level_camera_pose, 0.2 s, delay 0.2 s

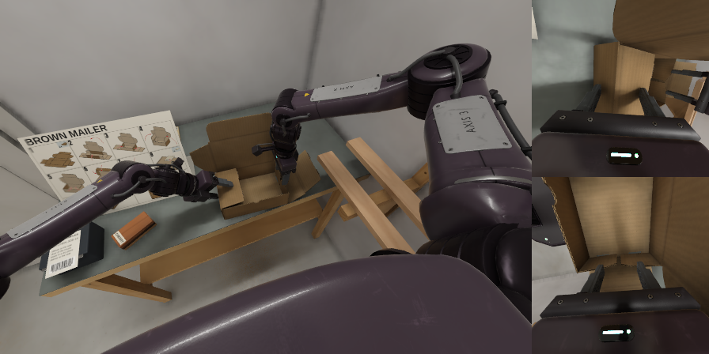R 58 589 434, 0 100 1, -27 -1 96, 59. L -151 598 371, 56 76 34, 74 -64 21, 69. Base. Head -20 54. Camera 672, 0 81 58, 100 0 0
R514647359500600501473499596059 L462649343556576534574436521069 B500500500 E500500

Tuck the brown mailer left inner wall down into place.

R515650358500600500473500596060 L463656343508593535594481527039
